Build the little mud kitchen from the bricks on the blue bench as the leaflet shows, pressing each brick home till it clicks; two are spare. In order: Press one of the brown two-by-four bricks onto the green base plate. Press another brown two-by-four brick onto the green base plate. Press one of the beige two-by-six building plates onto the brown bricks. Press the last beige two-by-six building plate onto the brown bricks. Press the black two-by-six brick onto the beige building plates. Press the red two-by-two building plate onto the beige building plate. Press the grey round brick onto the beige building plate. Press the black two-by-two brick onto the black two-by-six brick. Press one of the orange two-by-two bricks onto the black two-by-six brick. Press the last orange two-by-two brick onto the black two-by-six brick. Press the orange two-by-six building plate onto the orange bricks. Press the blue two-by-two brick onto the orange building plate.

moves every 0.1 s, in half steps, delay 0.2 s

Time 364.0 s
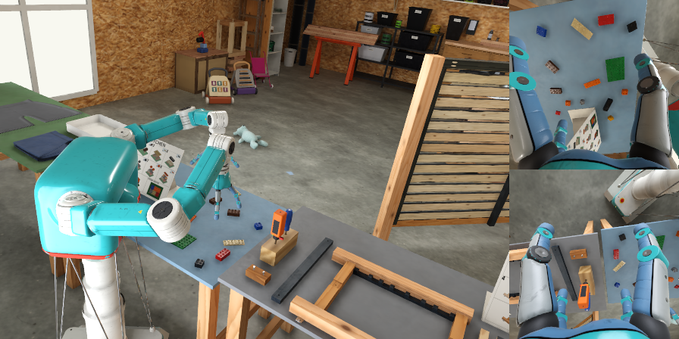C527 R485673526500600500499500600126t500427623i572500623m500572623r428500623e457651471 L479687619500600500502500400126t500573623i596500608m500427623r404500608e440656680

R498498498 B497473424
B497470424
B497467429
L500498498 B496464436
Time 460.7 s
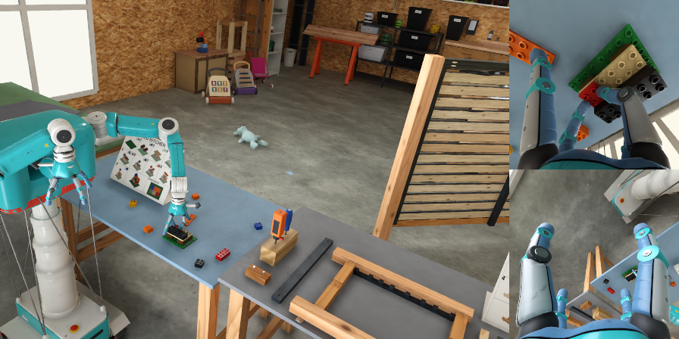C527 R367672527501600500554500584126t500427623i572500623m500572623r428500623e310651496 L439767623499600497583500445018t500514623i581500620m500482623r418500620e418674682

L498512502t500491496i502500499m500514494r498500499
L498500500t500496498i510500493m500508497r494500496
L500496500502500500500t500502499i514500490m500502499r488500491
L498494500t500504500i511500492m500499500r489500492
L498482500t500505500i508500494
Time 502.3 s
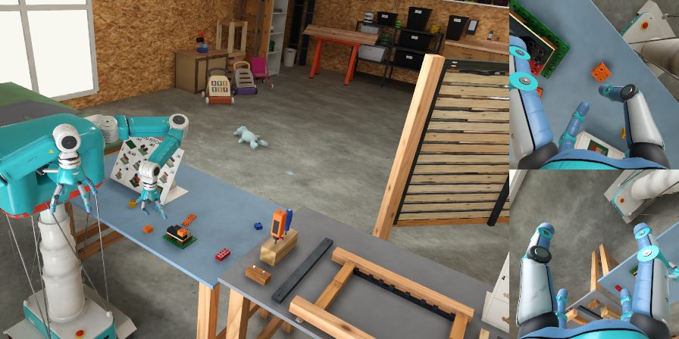C527 R375672518500600500558500582126t500427623i572500623m500572623r428500623e316651490 L408753626501600499438500422023t500518623i596500609m500482623r404500609e427672692

L490528497
L496516499
hold
hold
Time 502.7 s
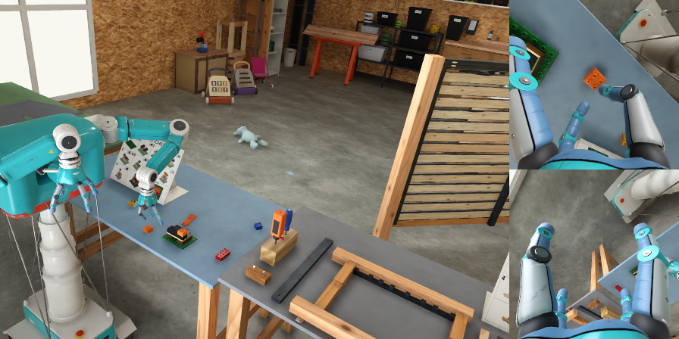C527 R375672518500600500558500582126t500427623i572500623m500572623r428500623e316651490 L405759625501600500436500423023t500518623i596500609m500482623r404500609e428677688

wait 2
L500516502
L500536502500502502500
L500546502
L499544504500502500500
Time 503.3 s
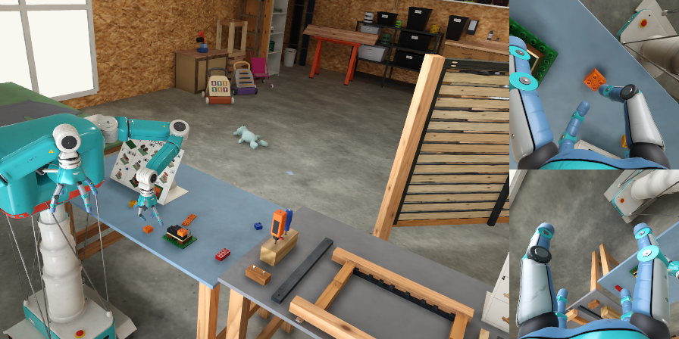C527 R375672518500600500558500582126t500427623i572500623m500572623r428500623e316651490 L405760625501600500436500423023t500518623i596500609m500482623r404500609e428678687

L500534502
L500522500
L498510502
hold
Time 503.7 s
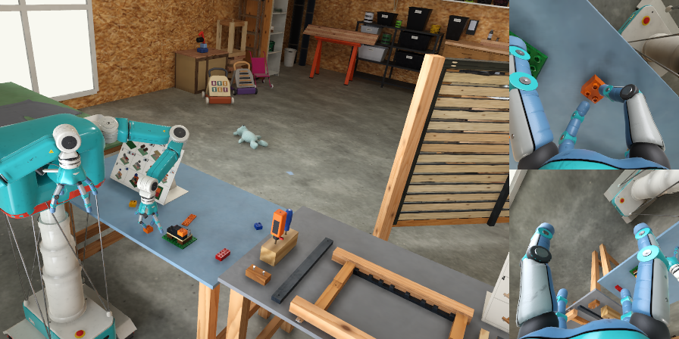C527 R375672518500600500558500582126t500427623i572500623m500572623r428500623e316651490 L406770625500600500435500424023t500518623i596500609m500482623r404500609e428684686

L500500502
Lt500497500m500504500
hold
Lt500496501m500499500
Lt500496501m500499500
Lt500499499m500505498
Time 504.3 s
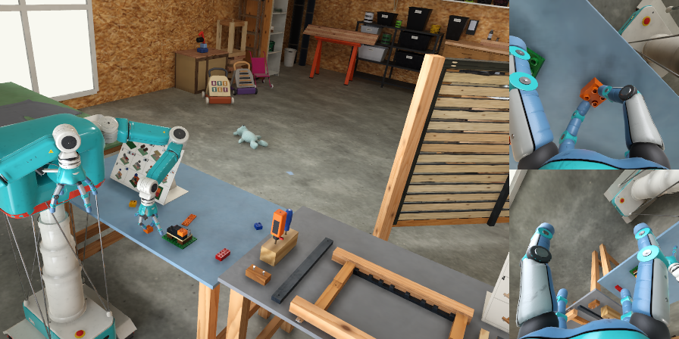C527 R375672518500600500558500582126t500427623i572500623m500572623r428500623e316651490 L405771625500600500435500424020t500516623i596500609m500482624r404500609e428685686

Lt500497497i498500502m500510496r501500501
Lt500494495i495500504m500515493r504500504
Lt500492496m500514494r505500505
L500500502i495500504r506500505
L500492502i495500504r506500505
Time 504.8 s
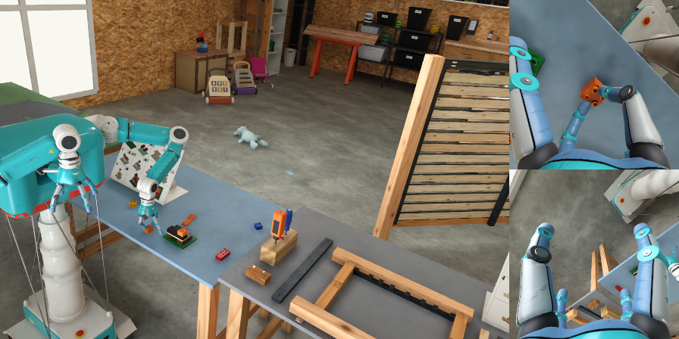C527 R375672518500600500558500582126t500427623i572500623m500572623r428500623e316651490 L405771625500600500435500424019t500516623i595500610m500484623r405500610e428685686

L500484502i495500504r506500504
L500468500i494500504e504474503
L498454500i494500504m500513493r503500502
L498442500i494500504r504500503
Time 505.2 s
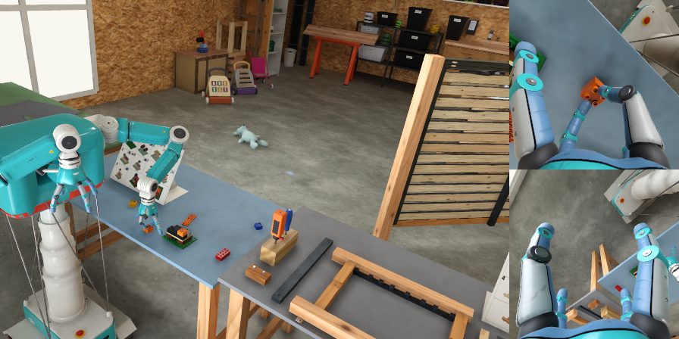C527 R375673518500600500558500582126t500427623i572500623m500572623r428500623e316651490 L406770625500600500435500424018t500516623i589500615m500484623r412500616e428684686

L498434502i494500503r505500503
L498432502i495500503r503500502
L498436502r500500499
L498448502i496500502r500500499
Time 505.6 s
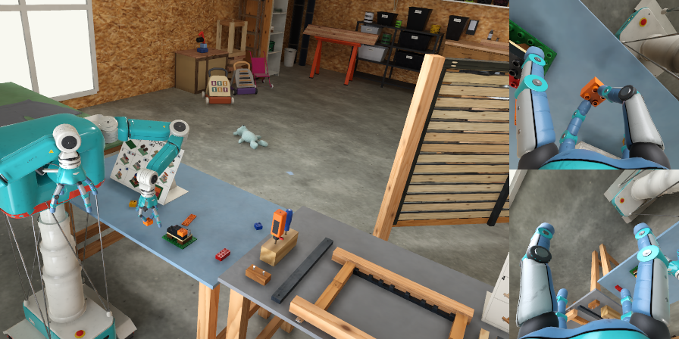C527 R375672518500600500558500582126t500427623i572500623m500572623r428500623e316651490 L406759625500600500435500424018t500516623i582500619m500484623r417500619e428677688

L498460500
L500478500i499500500r505500502
Li499500500r506500503
hold
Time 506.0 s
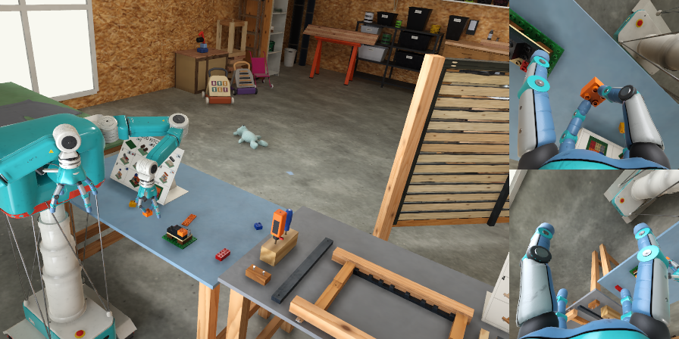C527 R375672518500600500558500582126t500427623i572500623m500572623r428500623e316651490 L405748625500600500435500424018t500516623i577500621m500484623r419500619e427670690

hold
L515498496500498500500
L534498490500496500500
L550496484500494500500
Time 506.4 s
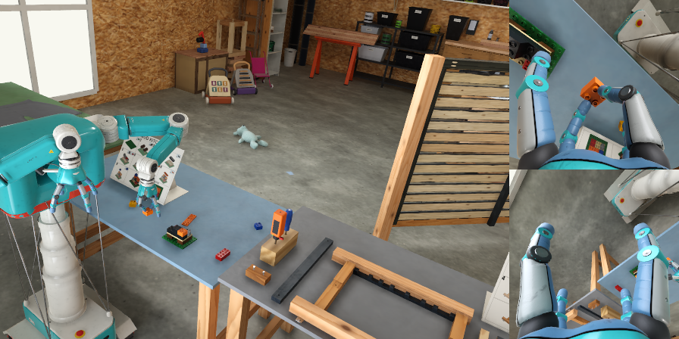C527 R375672518500600500558500582126t500427623i572500623m500572623r428500623e316651490 L406747625500600500435500424018t500516623i576500621m500484623r424500622e427670690

L563496480500494500500
L567498479500492500500e505494491
L565498480498492500500e504494486
L555498483498494498500
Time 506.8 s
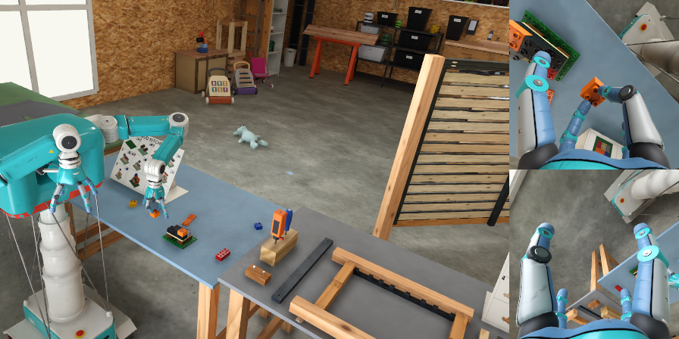C527 R375672518500600500558500582126t500427623i572500623m500572623r428500623e316651490 L416747622500600500438500422018t500516623i576500621m500484623r424500622e428669689

L544498488500496498500
L536502491500496500500
L529508492500496500500
L521516495
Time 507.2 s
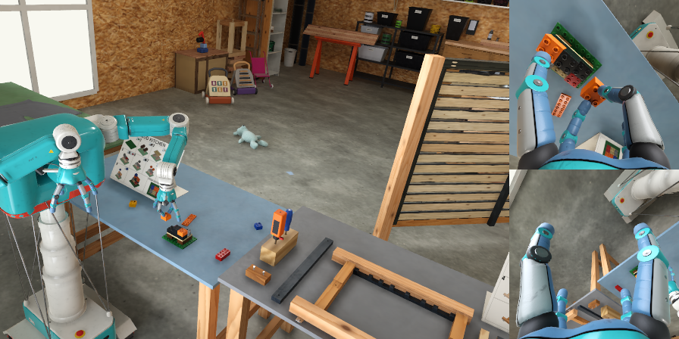C527 R375672518500600500558500582126t500427623i572500623m500572623r428500623e316651490 L429747618500600500442500419018t500516623i576500621m500484623r424500622e428669687

L512518498
L504510499
L500502500
hold
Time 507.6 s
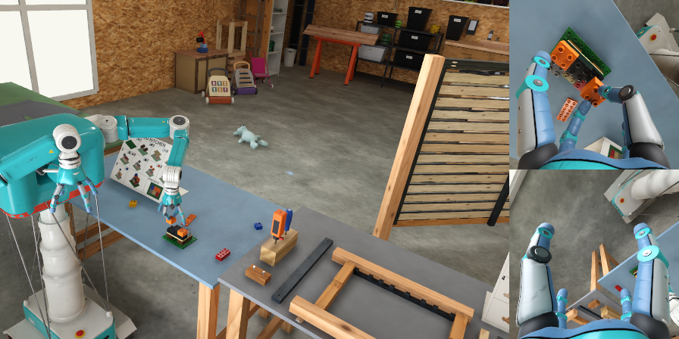C527 R375673518500600500558500582126t500427623i572500623m500572623r428500623e316651490 L434751617500600500443500418018t500516623i576500621m500484623r424500622e429671685

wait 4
L498496502
hold
hold
hold
L500504502
L500512502
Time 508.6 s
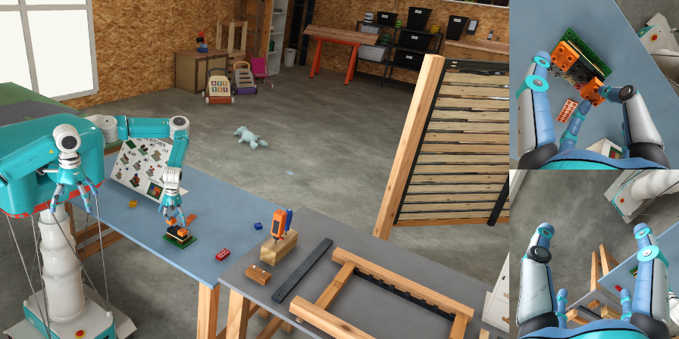C527 R375672518500600500558500582126t500427623i572500623m500572623r428500623e316651490 L434751617500600500443500418018t500516623i576500621m500484623r424500622e429671684

L498518502498500498500
L498518500
L500516498
L502512498
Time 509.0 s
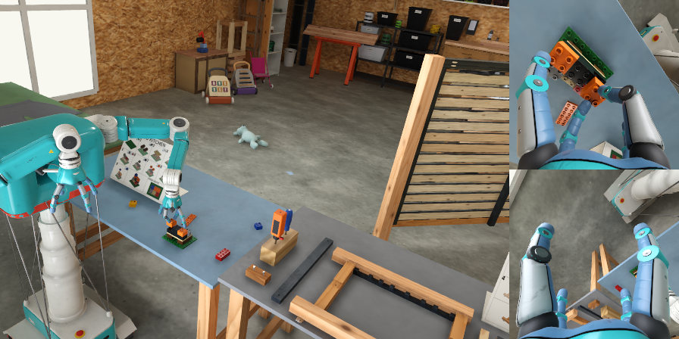C527 R375673518500600500558500582126t500427623i572500623m500572623r428500623e316651490 L434754617501600499443500418018t500516623i576500621m500484623r424500622e429673684

L502508500
L500506500
hold
hold
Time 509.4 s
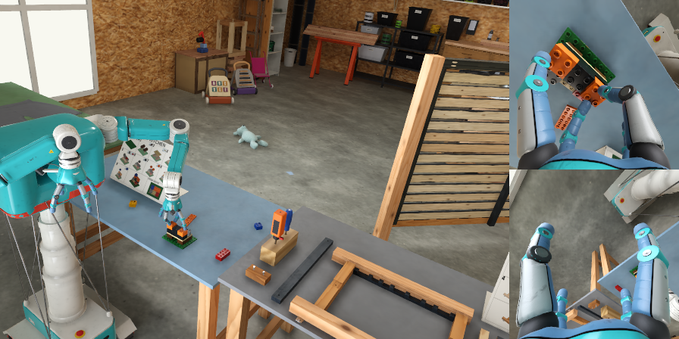C527 R375673518500600500558500582126t500427623i572500623m500572623r428500623e316651490 L434757617501600499443500418018t500516623i576500621m500484623r424500622e429675683

L500498502
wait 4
L500500502
hold
hold
L498510502
L497518504
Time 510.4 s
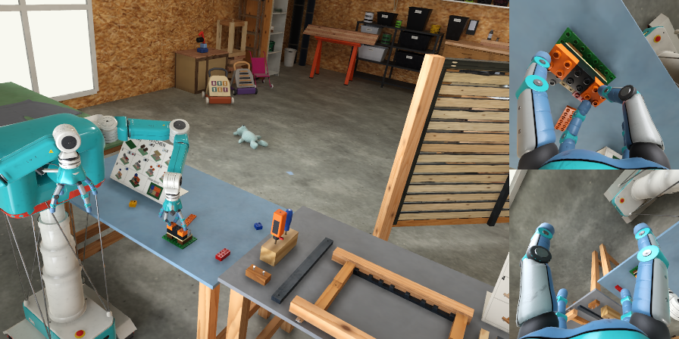C527 R375672518500600500558500582126t500427623i572500623m500572623r428500623e316651490 L434758617501600499443500418018t500516623i576500621m500485623r424500622e429675683

L497522506
L497524506
hold
L497524506
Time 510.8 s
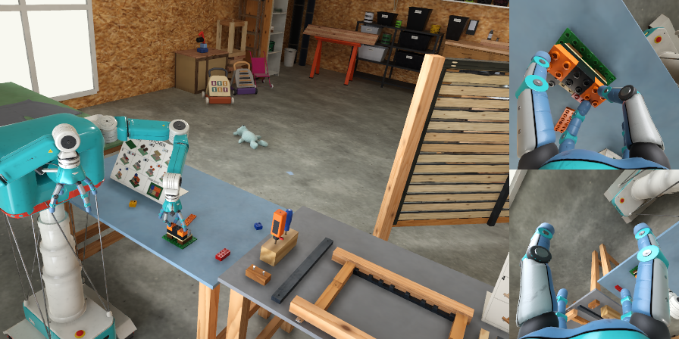C527 R374672518501600500558500582126t500427623i572500623m500572623r428500623e316651490 L434759617502600498443500418018t500516623i576500621m500484622r424500622e429676683

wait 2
L499512504t500493497i501500500m500513495r498500499
L500502502t500497499i509500495m500507498r490500495
L498498502t500501500i512500493m500501500r488500494
L498496502t500502501i514500491m500498501r485500491
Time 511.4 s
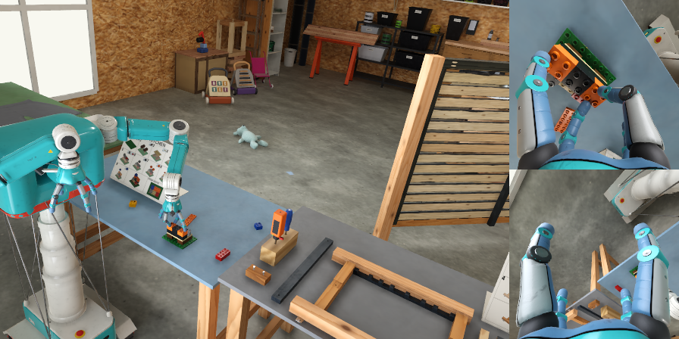C527 R374673518500600500558500582126t500427623i572500623m500572623r428500623e316651490 L434759616501600499443500418019t500516622i577500621m500484622r424500621e429676683

L498484502t500502501i513500491m500497501r489500492
L498472500t500503501i509500493r494500495
L500462500t500501500m500499500r496500497
L500460500
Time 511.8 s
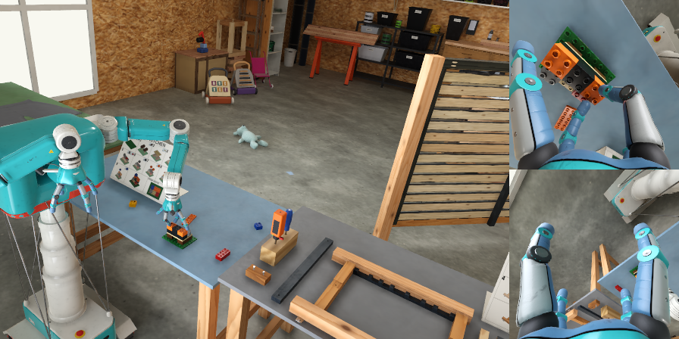C527 R375672518500600500558500582126t500427623i572500623m500572623r428500623e316651490 L434758617501600499443500418021t500517623i591500613m500483623r409500613e429675684

L498474502r497500498
Li501500499r497500497
Lr497500497
Lr497500497
